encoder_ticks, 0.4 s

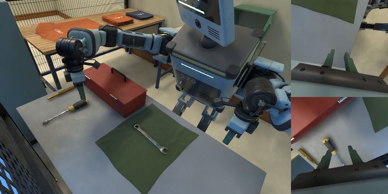R joints 132 43 -89 74 -84 101 -128, 604 -325 133, 0 0 -100, 35 94 1, 53. L joints 130 62 -77 130 108 -103 -21, 374 259 136, 0 0 -100, -100 5 0, 32. Torso joints 356. Base. Camera 854 234 610, -60 -46 -66, -66 75 7
3550,2540,1038,2891,1089,3193,592,53,3530,2752,1175,3530,3279,874,1804,32,356,0,0,2048

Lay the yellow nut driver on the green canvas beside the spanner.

3519,2557,1037,2788,1055,3172,291,53,3530,2752,1175,3530,3279,873,1804,32,356,0,0,2048
